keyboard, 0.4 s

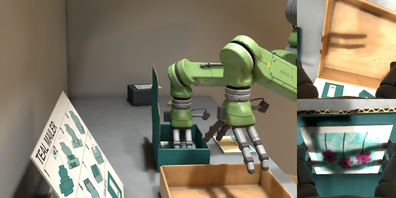R 107 502 1233, 0 100 0, 6 0 -100, 126, tips 19 -80 142, 18 81 141, -18 81 141, -18 -81 141. L 215 400 954, 0 100 0, 36 0 -93, 126, tips 18 102 127, 18 -101 129, -18 -103 129, -18 102 129. Base. Camera 517, 0 26 97, 100 -2 0

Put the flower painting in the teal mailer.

R> d1 f1
